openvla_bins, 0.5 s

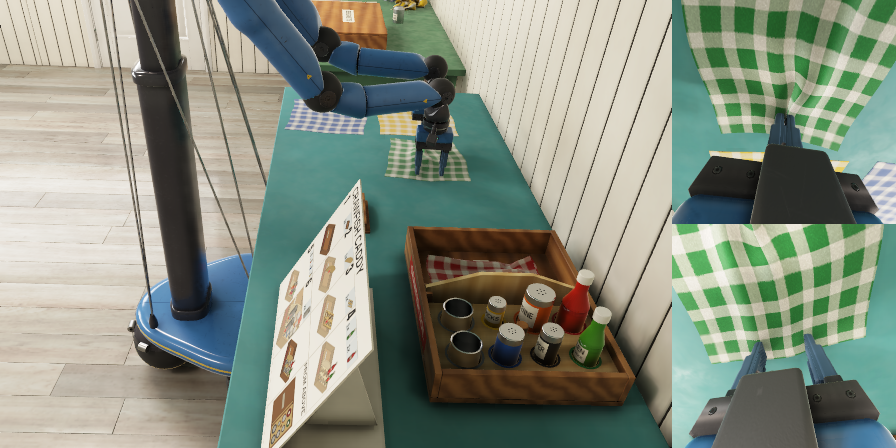R 259 -151 1609, -3 82 57, 100 7 -3, 56. L 269 -254 1761, -4 83 56, -100 -7 3, 2. Base. Camera 799, 4 -82 -57

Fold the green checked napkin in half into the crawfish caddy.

128 131 130 128 128 128 151 129 119 122 128 128 128 14 128 128 128
